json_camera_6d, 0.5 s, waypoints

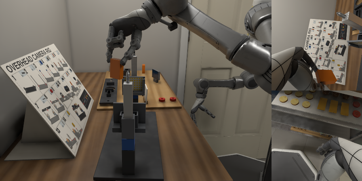R 426 191 1339, 52 85 -7, -81 52 28, 104, tips 9 -10 133, 25 112 135, 7 113 135, -11 113 131. L -56 -89 612, -33 93 -17, 86 23 -45, 19, tips 14 -24 134, 16 -70 135, 7 -49 67, -11 -47 60. Base. Camera 1177, 0 -94 -33
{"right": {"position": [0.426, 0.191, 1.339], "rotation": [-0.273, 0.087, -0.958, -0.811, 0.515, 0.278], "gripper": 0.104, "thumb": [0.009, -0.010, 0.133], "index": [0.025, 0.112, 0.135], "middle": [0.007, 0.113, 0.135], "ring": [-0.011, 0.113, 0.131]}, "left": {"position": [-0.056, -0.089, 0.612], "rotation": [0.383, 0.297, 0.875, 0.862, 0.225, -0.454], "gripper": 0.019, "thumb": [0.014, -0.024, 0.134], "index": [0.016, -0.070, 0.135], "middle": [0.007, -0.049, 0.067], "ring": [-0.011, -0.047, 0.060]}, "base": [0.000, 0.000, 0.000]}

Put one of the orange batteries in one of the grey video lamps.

{"right": {"position": [0.426, 0.191, 1.339], "rotation": [-0.273, 0.087, -0.958, -0.811, 0.515, 0.278], "gripper": 0.104, "thumb": [0.009, -0.010, 0.133], "index": [0.025, 0.112, 0.135], "middle": [0.007, 0.113, 0.135], "ring": [-0.011, 0.113, 0.131]}, "left": {"position": [-0.022, -0.031, 0.491], "rotation": [-0.020, 0.275, 0.961, 0.998, 0.055, 0.005], "gripper": 0.004, "thumb": [0.016, -0.046, 0.128], "index": [0.019, -0.049, 0.128], "middle": [0.007, -0.049, 0.068], "ring": [-0.011, -0.046, 0.060]}, "base": [0.000, 0.000, 0.000]}
